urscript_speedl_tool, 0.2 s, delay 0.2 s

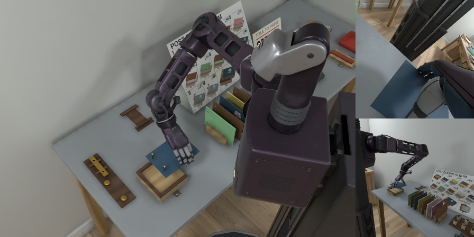R 4 993 697, -4 100 3, 67 5 -74, 81, tips 13 -20 98, 18 95 101, 4 94 103, -10 94 101, -24 87 86. Base. Camera 1895, 0 77 64, 100 0 0

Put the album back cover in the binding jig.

speedl(in_tool([0.006, 0.011, 0.099, 0.03, 0.02, -0.01]), a=5)
rq_move(0)
set_thumb([0.000, 0.000, 0.000])
set_index([0.000, 0.000, 0.000])
set_middle([0.000, 0.000, 0.000])
set_ring([0.000, 0.000, 0.000])
set_little([0.000, 0.000, 0.000])
set_base([0.000, 0.000, 0.00])
